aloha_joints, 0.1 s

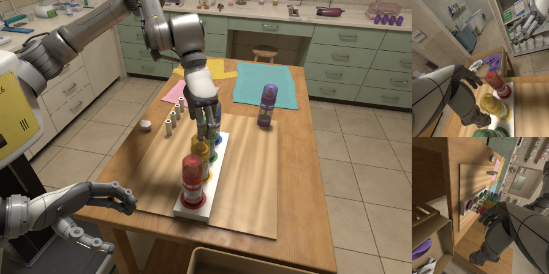R joints 87 84 -93 134 29 -17 -12, 624 -161 1054, 90 11 -42, -20 97 -16, 78, tips 11 4 134, 24 98 135, 6 98 135, -12 99 132. L joints 112 67 -96 106 109 -46 12, 671 147 1091, 0 0 -100, -68 74 0, 75, tips 11 -6 134, 26 -97 135, 6 -97 135, -11 -44 68. Torso joints 625. Base. Camera 858 -357 1499, -24 73 -64, 94 33 2
[1.955, 1.171, -1.668, 1.846, 1.897, -0.800, 0.211, 0.72, 0.011, -0.006, 0.134, 0.026, -0.097, 0.135, 0.006, -0.097, 0.135, -0.011, -0.044, 0.068, 1.525, 1.470, -1.620, 2.331, 0.501, -0.301, -0.202, 0.76, 0.011, 0.004, 0.134, 0.024, 0.098, 0.135, 0.006, 0.098, 0.135, -0.012, 0.099, 0.132, 0.625, 0.000, 0.000, 0.000]

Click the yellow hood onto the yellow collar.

[2.009, 1.228, -1.629, 1.898, 1.937, -0.870, 0.233, 0.86, 0.011, 0.001, 0.133, 0.026, -0.104, 0.135, 0.006, -0.105, 0.135, -0.011, -0.044, 0.070, 1.525, 1.469, -1.620, 2.331, 0.501, -0.301, -0.202, 0.75, 0.011, 0.004, 0.134, 0.024, 0.099, 0.135, 0.006, 0.098, 0.136, -0.012, 0.099, 0.132, 0.625, 0.000, 0.000, 0.000]
